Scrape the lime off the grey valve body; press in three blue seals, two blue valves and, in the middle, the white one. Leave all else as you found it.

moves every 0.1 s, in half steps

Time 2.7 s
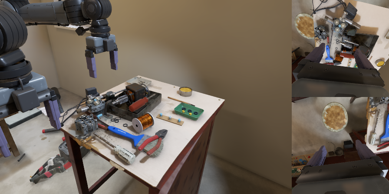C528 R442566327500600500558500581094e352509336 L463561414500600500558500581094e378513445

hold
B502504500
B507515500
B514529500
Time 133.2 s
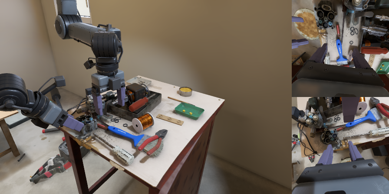C528 R446590375542575550576501435050e351525375 L474584388499600499571501570087e421527456

R517506532508500492500 L590484492
R511504524506500494500 L566488494
R506502516504500496500 L534494497
R504502508 L510498500
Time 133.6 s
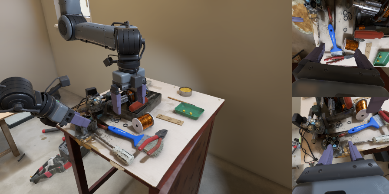C528 R449591380546571554576500435050e351525377 L488582387499600499572501570094e428526448

hold
hold
R500498500
hold
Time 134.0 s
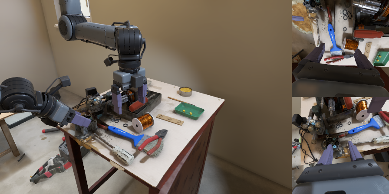C528 R449591380546571554576500435050e352525377 L488582387499600499571501570094e428526448

hold
R511504520
R521510535
R523512535
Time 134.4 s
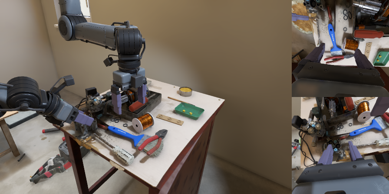C528 R451592385546571554576500435050e352524379 L488582387500600499571501570094e428526448

R519514522500502500500
R510514510
R502512504
R498512502
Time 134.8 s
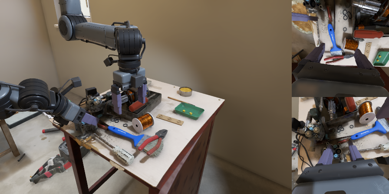C528 R454595388546571554576500435050e354524379 L488582387500600499571501570094e428526448

R496512500
R494512498
R492514498
R492514498
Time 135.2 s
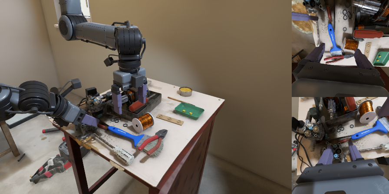C528 R454596388547570554576500435050e354524379 L489582387500600499571501570094e428526448

hold
hold
R496506498
R500498500
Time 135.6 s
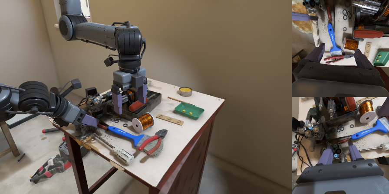C528 R454596388546570554576501435050e354524379 L489582387500600499571501570094e428526448

R500486498
R498472492496498500522
R483464460494496504500
R468460429490492508540e501506470
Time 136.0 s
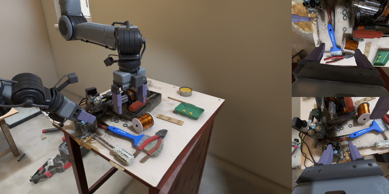C528 R451590382543573553577500436050e353524379 L488582387500600499571501570094e428526448

R464462415488490508540e509508456
R468468425490492508540e513508456
R479478453494494506540e509508462
R489490476496496504540e501506470
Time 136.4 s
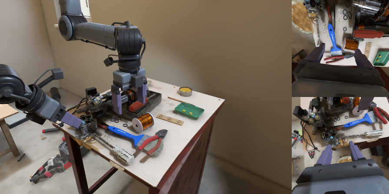C528 R445583369537578550580500440063e355526370 L488582387500600499571501570094e428526448

R496496492498498502539
hold
hold
hold
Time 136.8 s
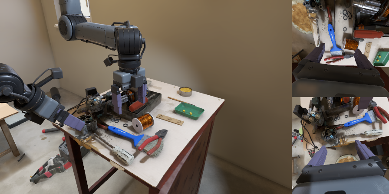C528 R445583368537579549580500441094e355526369 L488582387500600499571501570094e428526448

hold
hold
hold
hold
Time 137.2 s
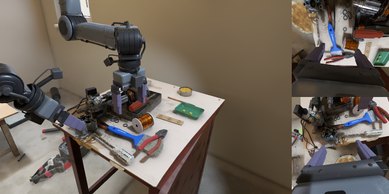C528 R445583368537579549580500441094e355526369 L488582387500600499571501570094e428526448

hold
hold
hold
hold
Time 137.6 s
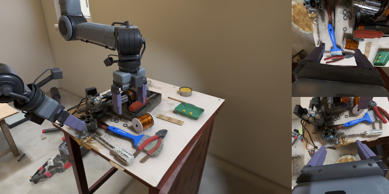C528 R445583368537579549580500441094e355526369 L488582387500600499571501570094e428526448

done
